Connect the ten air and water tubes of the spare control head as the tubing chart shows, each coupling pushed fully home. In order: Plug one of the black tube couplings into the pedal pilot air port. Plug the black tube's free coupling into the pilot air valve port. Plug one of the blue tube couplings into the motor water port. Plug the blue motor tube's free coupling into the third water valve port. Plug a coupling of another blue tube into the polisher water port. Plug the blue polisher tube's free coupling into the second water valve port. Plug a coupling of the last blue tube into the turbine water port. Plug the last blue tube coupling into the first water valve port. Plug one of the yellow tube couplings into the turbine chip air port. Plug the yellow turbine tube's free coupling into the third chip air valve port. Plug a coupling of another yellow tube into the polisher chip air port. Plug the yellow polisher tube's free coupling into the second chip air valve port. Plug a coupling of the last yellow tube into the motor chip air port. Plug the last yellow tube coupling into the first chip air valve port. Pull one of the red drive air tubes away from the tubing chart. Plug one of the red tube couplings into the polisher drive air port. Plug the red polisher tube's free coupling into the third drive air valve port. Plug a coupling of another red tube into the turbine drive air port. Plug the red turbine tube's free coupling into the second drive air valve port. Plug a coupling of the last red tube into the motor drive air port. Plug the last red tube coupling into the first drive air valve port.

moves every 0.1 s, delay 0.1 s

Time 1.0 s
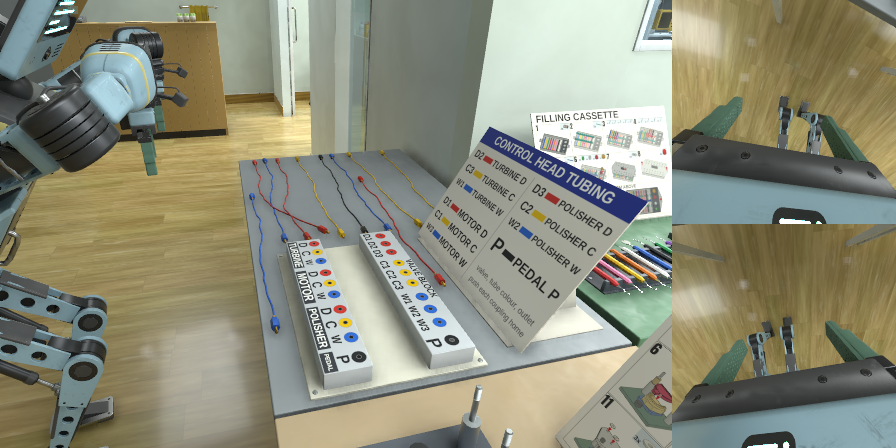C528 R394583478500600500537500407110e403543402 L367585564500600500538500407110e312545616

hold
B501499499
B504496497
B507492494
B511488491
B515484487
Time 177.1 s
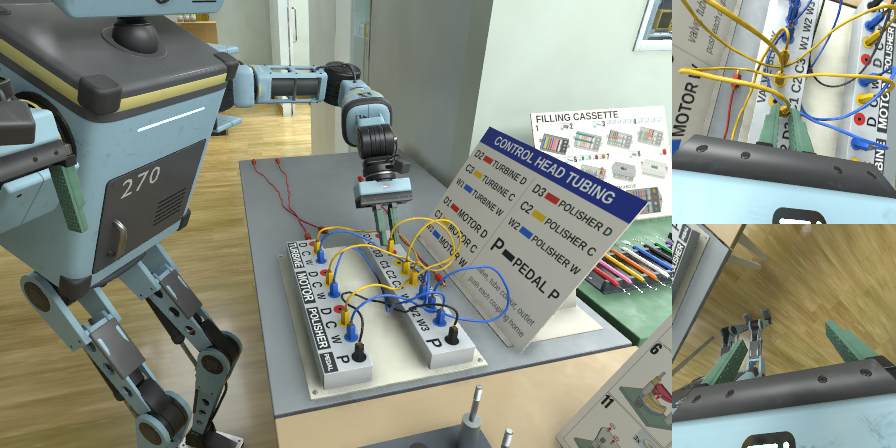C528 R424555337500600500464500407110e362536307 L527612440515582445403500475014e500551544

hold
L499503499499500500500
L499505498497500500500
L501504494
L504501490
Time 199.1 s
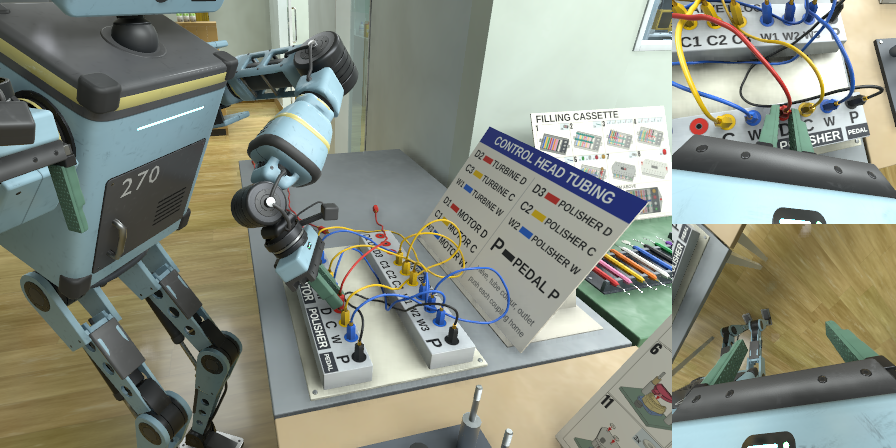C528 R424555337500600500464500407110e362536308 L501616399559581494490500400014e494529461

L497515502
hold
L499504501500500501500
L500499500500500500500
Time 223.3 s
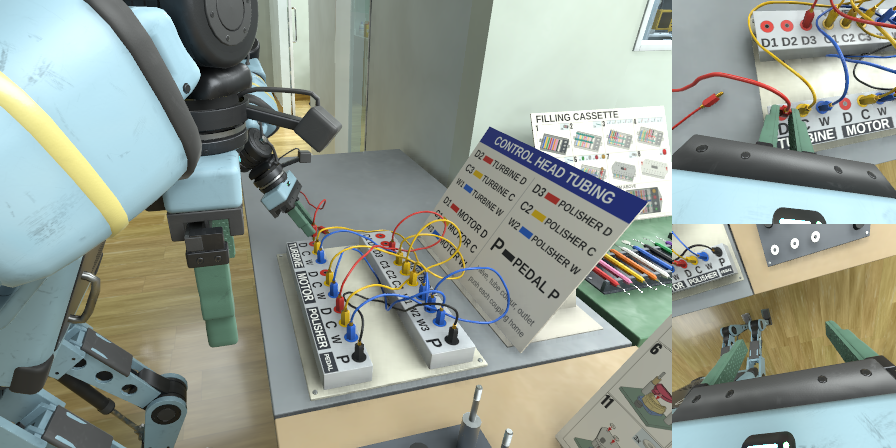C528 R475555324500600500522500403110e441536265 L486613455558581494490500400014e439532524

hold
L500503500
L500505500
L500506500
L500507500
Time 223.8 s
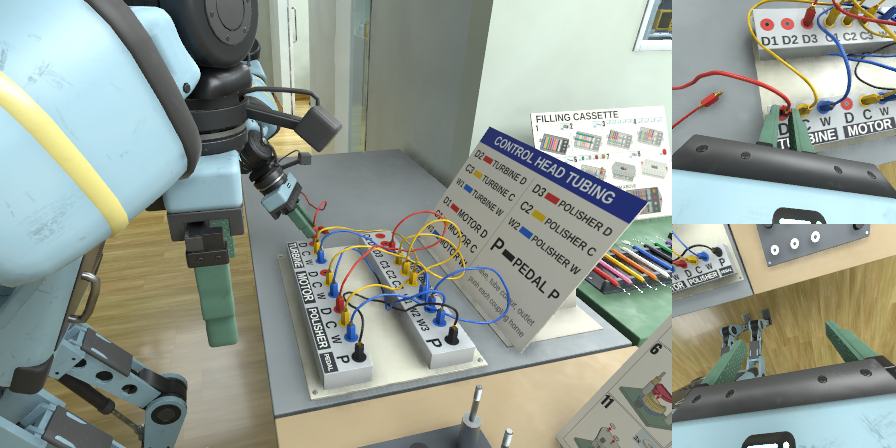C528 R475555324500600500522500403110e441536265 L486614455558581494491500400014e439533524

L499509500
L499509500
L499507499
L499505499
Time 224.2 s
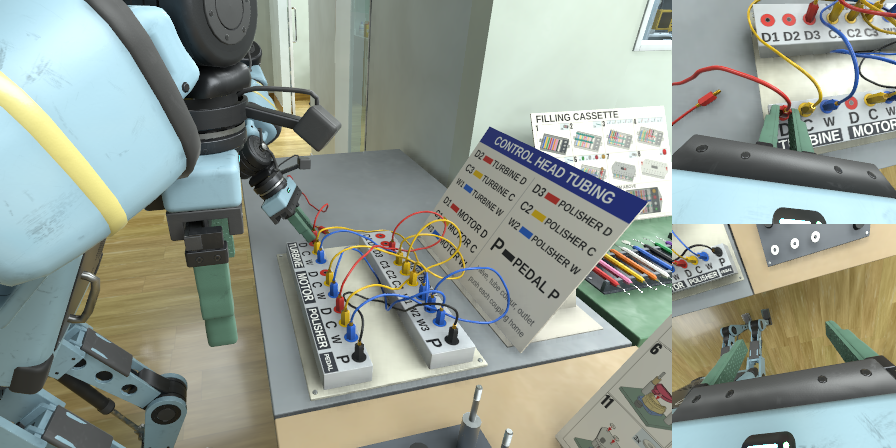C528 R475555324500600500522500403110e441536265 L486617455559581495491500400014e439536524

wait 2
L498510500500500503500
L497515501500500504500
L497515501
hold
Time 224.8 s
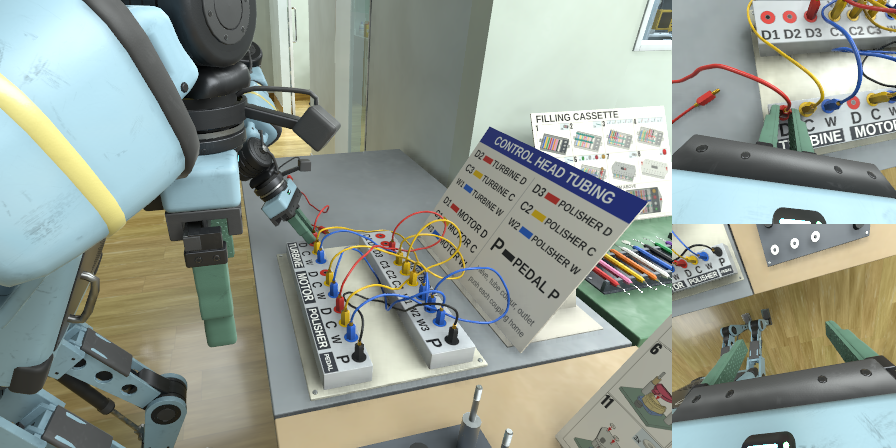C528 R475555324500600500522500403110e441536265 L486618455558581495491500400014e440537524

L498504500500500501500
L500499499500500500500e501497499
L500498499e501495499
Le500498500
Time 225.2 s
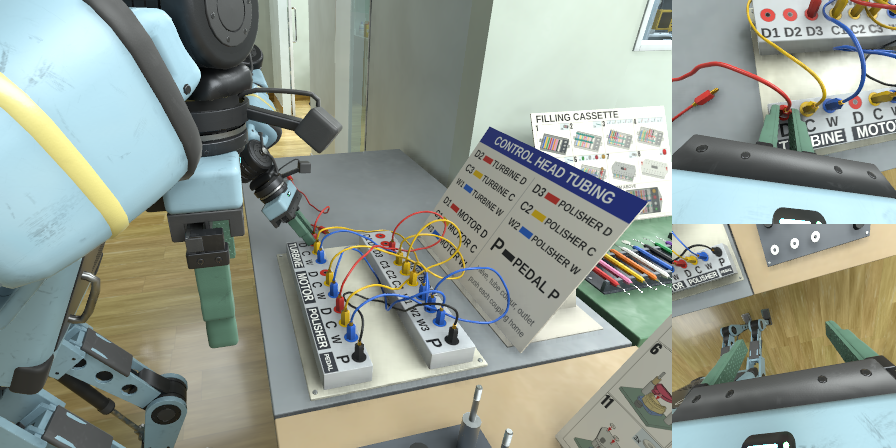C528 R475555324500600500522500403110e441536265 L486619455558581495491500400014e440537524

L500498499500501499500
hold
hold
hold
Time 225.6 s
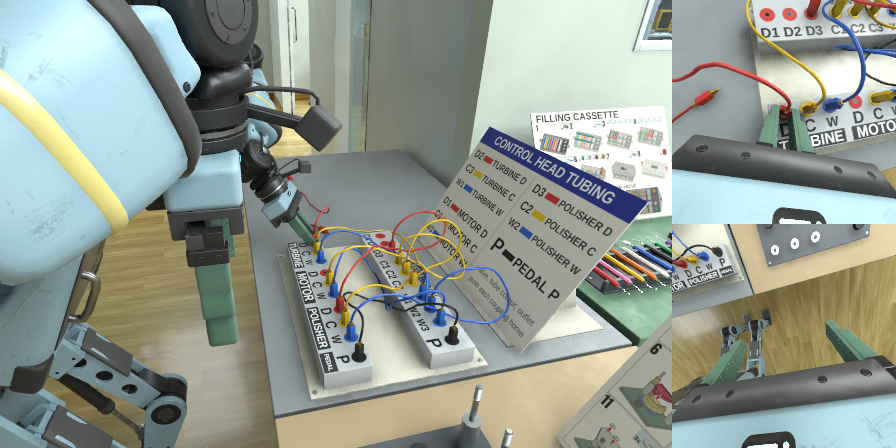C528 R475555324500600500522500403110e441536265 L486619455558581494490500400014e440537524

L500500500500500500500
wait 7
L500500500500500500510
L500500500500500500509
hold
hold
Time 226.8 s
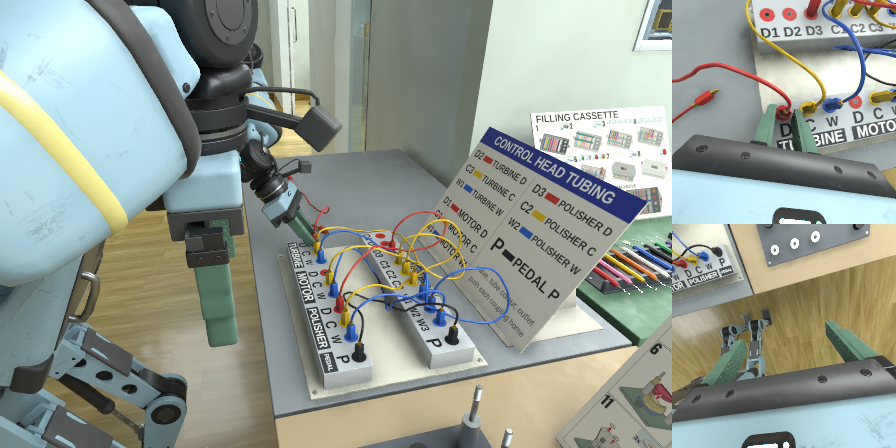C528 R475555324500600500522500403110e441536265 L486618455558581495490500400023e440537524

L498498500
L493488500
L489476502500501501500
Re500500500 L493465508501504506500e481465509
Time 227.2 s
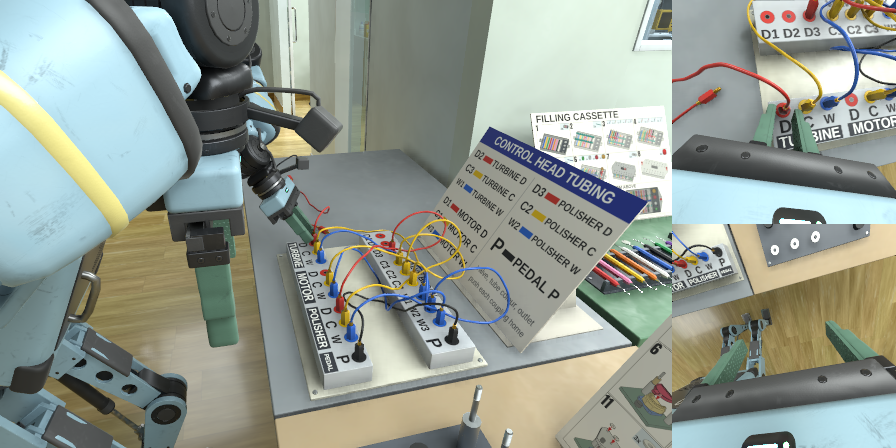C528 R475555324500600500522500403110e441536265 L485615455558581494490500401023e439536525

L499460516502508512500e473454509
L500466528503510515500e465458513
L497474537503511517500e463473515
L495482544504512519500e467495519
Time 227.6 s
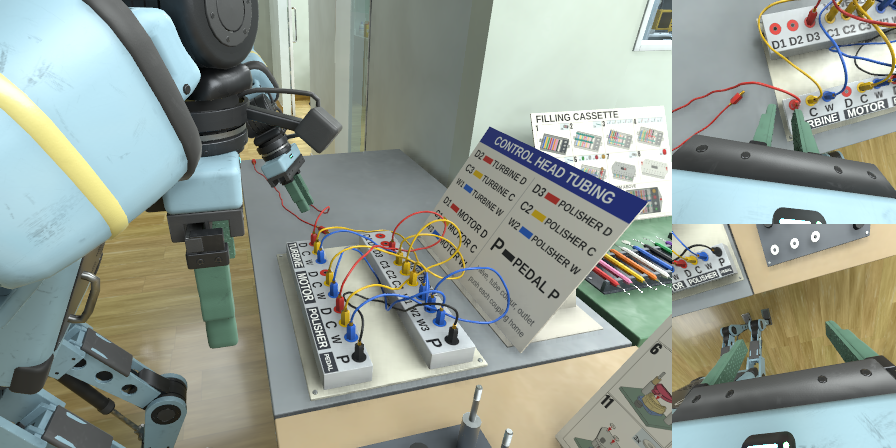C528 R475555324500600500522500403110e441536265 L483600464543590492478501402023e428520529

L493491548505514520500e476516519
L491498552507515521500
L490503556509516522500e494513507
L490503558512517523500e503511502
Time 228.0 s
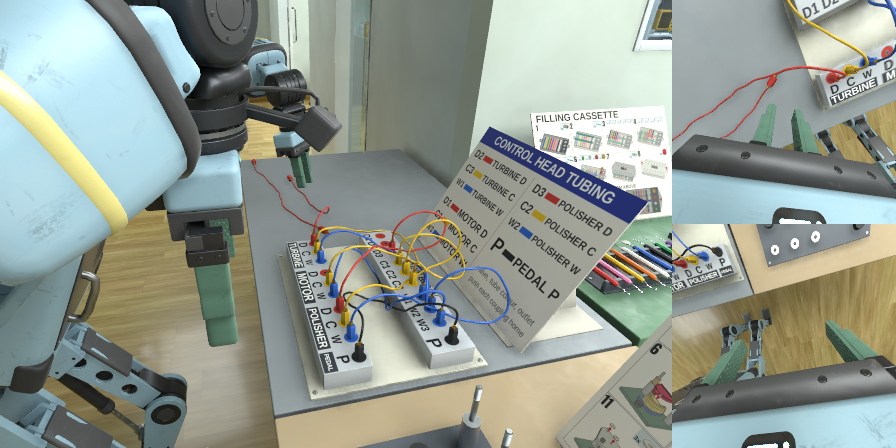C528 R475555324500600500522500403110e441536265 L480597485514599494458500409023e417522537

L489504560514518524500e510506497
L489504560516518523500e514500493
L488504560517518522500e514498492
L488504561519518520500e513500493
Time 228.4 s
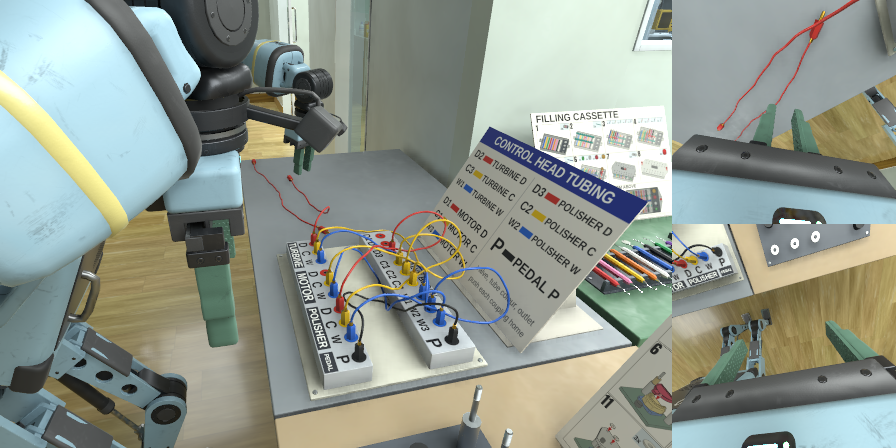C528 R475555324500600500522500403110e441536265 L476598510482597514436500423023e419525536

L488505562521518519500e512502494
L489508561521517517500e509510498
L489515561522517515500
L489522559522517514500e502521504
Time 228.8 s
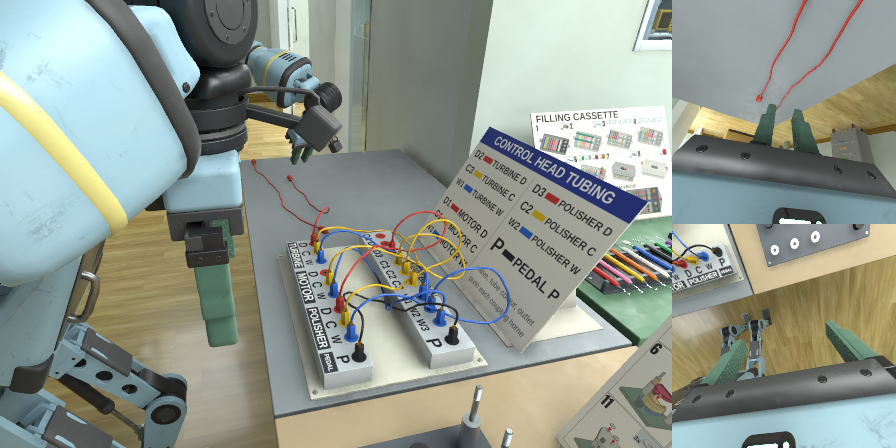C528 R475555324500600500522500403110e441536265 L471601536466582547419500442023e423526535

Re501501500 L489528553520515511500e501528505
L490532543517513508500e498531506
L493529532512509505500e499528504
L495524522507505503500e496523504
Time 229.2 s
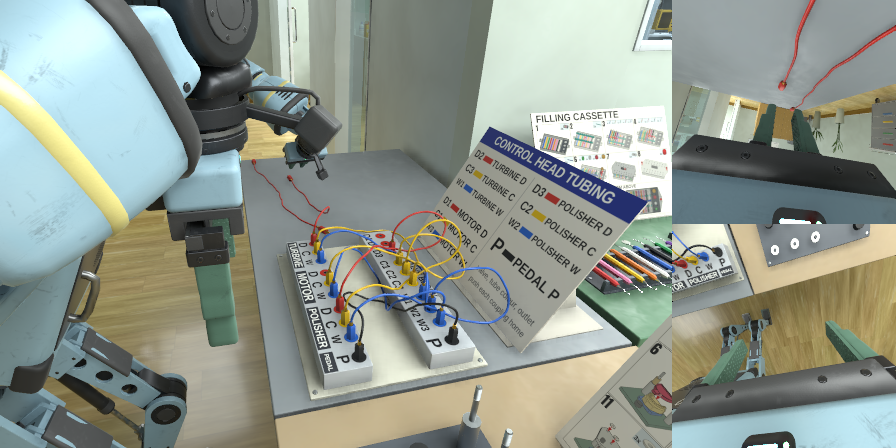C528 R475555324500600500522500403110e441536265 L467613556468562572409499459023e423537537

L498513511504503501500e496515503
hold
L500501500
hold
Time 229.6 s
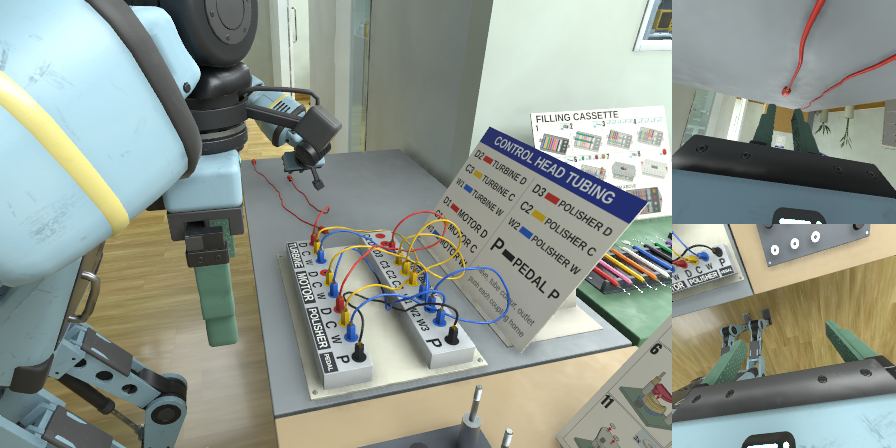C528 R475555324500600500522500403110e441536265 L466618560469558576407500462023e422543538

L499501503
L495505510
L491511519e488508506
L488518525e486515507
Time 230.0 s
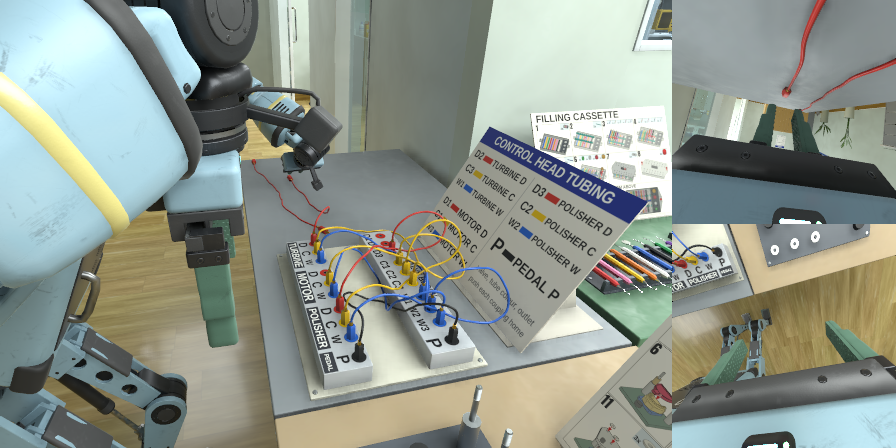C528 R475555324500600500522500403110e441536265 L465619563469557576407500463023e421544538

L487521525e486517506
L492517516e492513503
L496512507e497510501
L499509502e499508500
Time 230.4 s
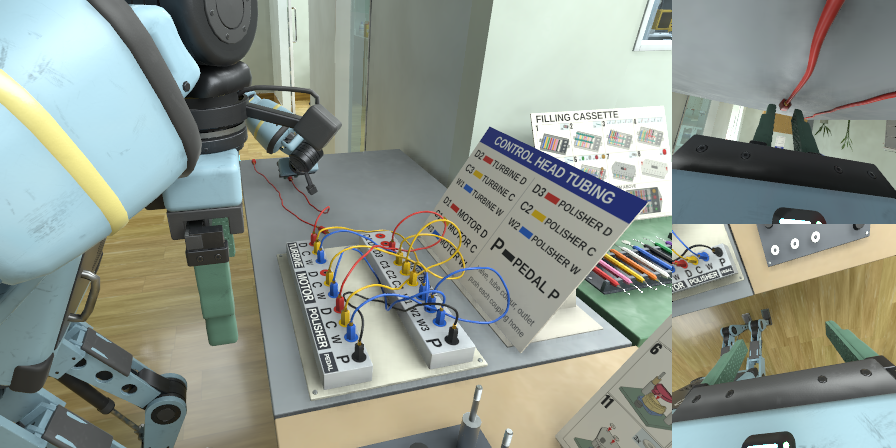C528 R475555324500600500522500403110e441536265 L461627572469557576407500462023e416550541

L499507501
hold
hold
L500502500500500500477
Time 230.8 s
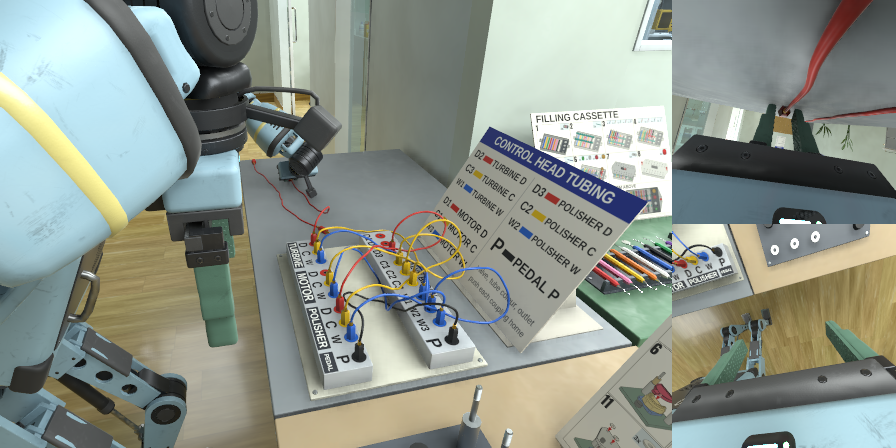C528 R475555324500600500522500403110e441536265 L461629572469557576407500463023e416552541

hold
hold
hold
L499499499
L501489498499500500500
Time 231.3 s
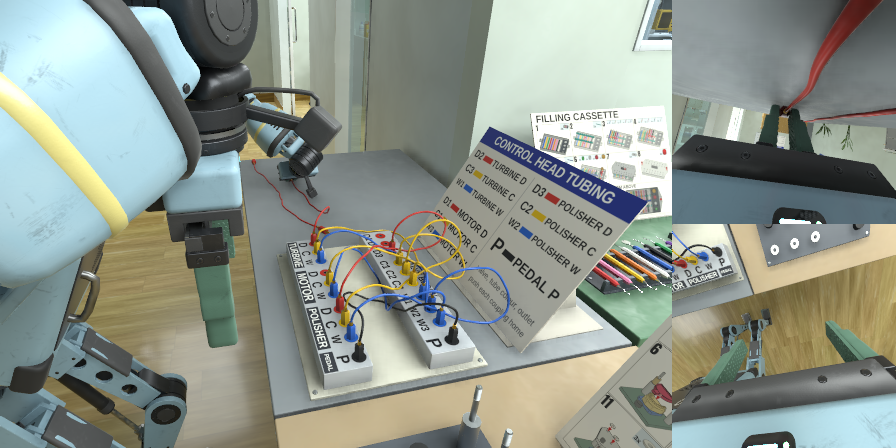C528 R475555324500600500522500403110e441536265 L461629572470557576407501463014e416552541

L504475497497499499500
L510463493494500498500
L518458488490501496500
L531459479486501494500e503479499
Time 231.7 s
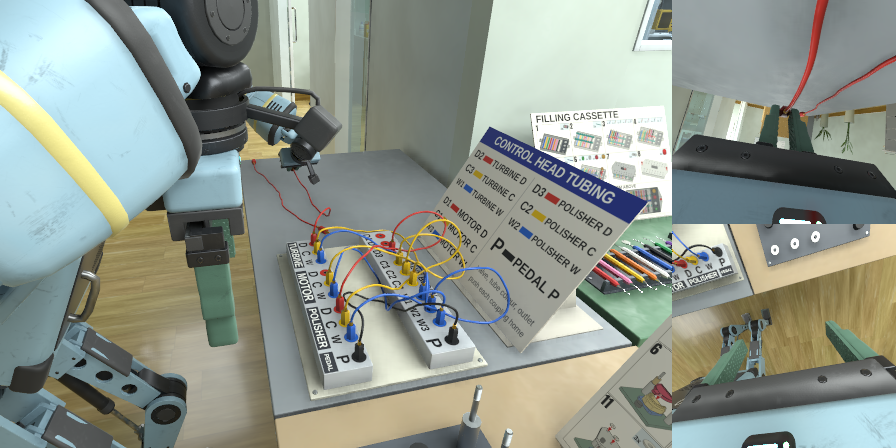C528 R475555324500600500522500403110e441536265 L464617570471563572407500463014e413548542

L543465470483501494500e516482493
L552476465482501493500e526489488
L555486462480501492500e532491484
L553492459479502492500
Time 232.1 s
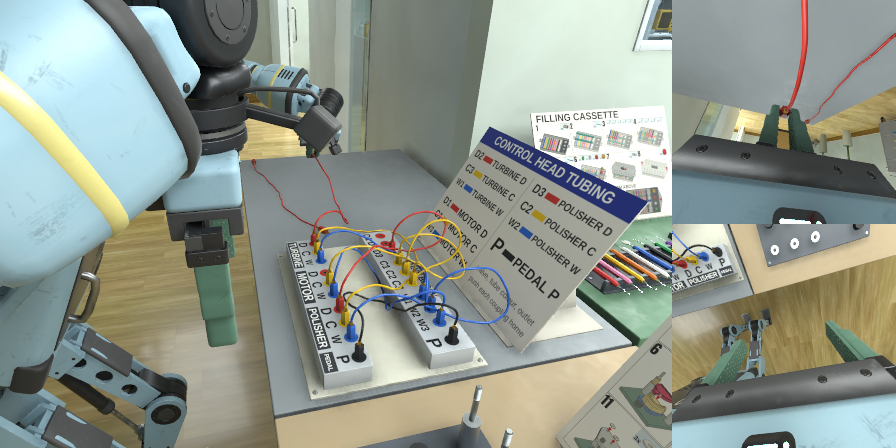C528 R475555324500600500522500403110e441536265 L482604557479581554407500464014e418541540

L551492456479502492500
L545495451478502492500
L539497446477502491500
L530498441477502491500e513503491
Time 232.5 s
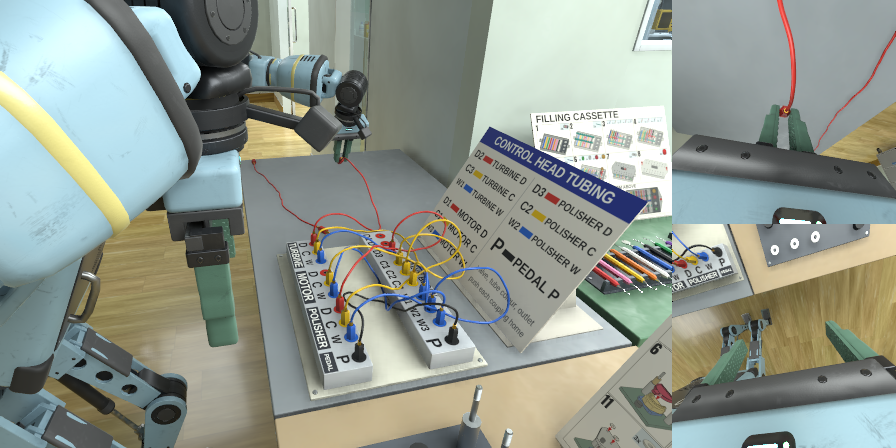C528 R475555324500600500522500403110e441536265 L503601537490596526405499467014e431540532

L523499437477502492500e510504493
L518499435477502492500e506507496
L515501434477502493500e504511497
L514501433478502493500e505513496
